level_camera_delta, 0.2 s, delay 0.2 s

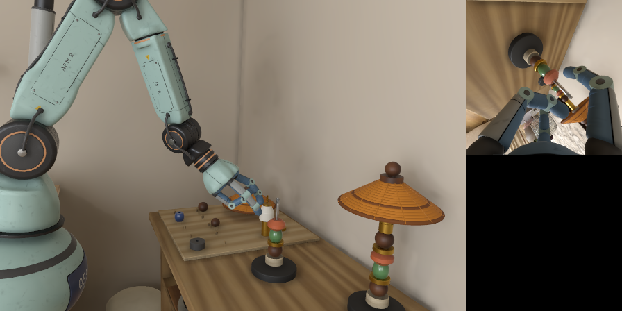R 54 294 837, 70 71 -9, 71 -70 -10, 60, tips 0 28 102, 37 22 146, -37 21 147. Base. Camera 1265, 1 19 98, 100 -3 0

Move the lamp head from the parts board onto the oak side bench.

R510493580500470500501t500500500i501500500m500500500 B500500500
